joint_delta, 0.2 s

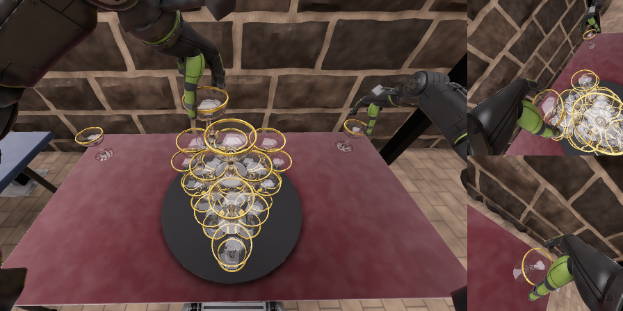R joints 80 50 -71 45 82 -57 -8, 653 -479 121, 0 0 -100, 100 2 0, 96, tips 15 -13 123, 24 105 125, 6 107 125, -10 40 66, -21 39 60. L joints 103 31 -61 112 82 -98 55, 421 53 354, 1 0 -100, -91 41 -1, 81, tips 15 0 125, 24 -96 126, 6 -96 126, -10 -43 56, -22 -42 50. Torso joints 297. Base. Head 0 48. Camera 102 -2 545, 67 0 -75, 0 -100 0

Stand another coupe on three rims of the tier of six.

R501501499505498499505499t500501500i500501500m500500501r500500500l500500500 L499503501501501500498485t500488501i499507501m500505500r500500500l500500500 B500500500 E500501
